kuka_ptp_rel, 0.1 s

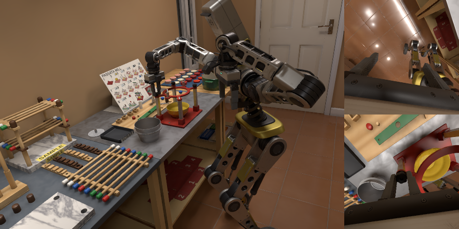R joints 128 59 -120 109 -72 88 108, 408 -285 186, 0 0 -100, -90 -43 0, 25. L joints 164 74 -117 125 134 -115 52, 240 299 326, 0 0 -100, -8 -100 0, 110. Torso joints 351. Base. Camera 630 1125 709, -19 -89 -43, -96 25 -10

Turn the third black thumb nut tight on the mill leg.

R: PTP_REL {A1 -0.04, A2 -0.04, A3 0.02, A4 -0.02, A5 0.02, A6 -0.02, A7 -0.08}
R: GRIP(35.5)
